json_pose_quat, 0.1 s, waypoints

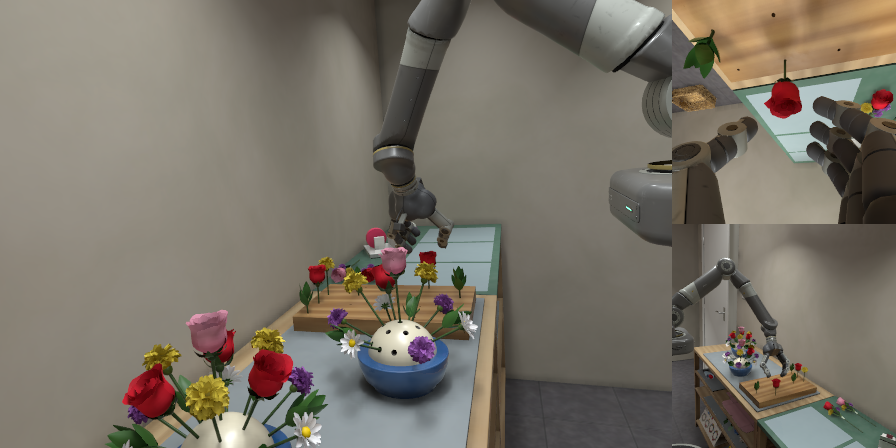R 526 -322 177, -11 -56 -82, 97 -26 4, 60, tips 0 -43 176, 30 40 178, 0 40 178, -30 40 178. Base. Camera 321 837 426, 35 -92 -16, -94 -34 -9
{"arm": {"position": [0.526, -0.322, 0.177], "rotation": [0.198, 0.759, 0.577, -0.226], "gripper": 0.060, "thumb": [0.000, -0.043, 0.176], "index": [0.030, 0.040, 0.178], "middle": [0.000, 0.040, 0.178], "ring": [-0.030, 0.040, 0.178]}, "base": [0.000, 0.000, 0.000]}

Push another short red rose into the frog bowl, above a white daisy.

{"arm": {"position": [0.526, -0.322, 0.162], "middle": [0.000, 0.041, 0.178], "ring": [-0.030, 0.041, 0.178]}}
